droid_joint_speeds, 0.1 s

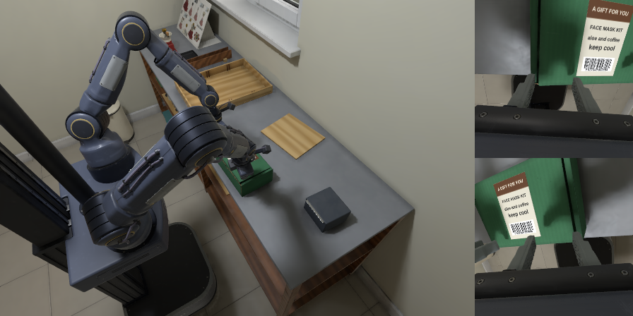R joints 0 44 7 106 -17 24 26, 480 -84 140, 12 32 -94, -11 -94 -33, 55. L joints -17 48 -11 101 1 32 11, 471 84 127, 1 -21 -98, 4 -98 21, 55. Torso joints 590. Base. Camera 222 -632 936, 26 58 -77, 88 -47 -6

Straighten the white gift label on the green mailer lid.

[-0.13, 0.18, -0.04, -0.30, -0.18, 0.53, -0.23, 0.50, 0.00, 0.00, 0.00, 0.00, 0.00, 0.00, 0.00, 0.50, 0.000, 0.000, 0.000, 0.00]
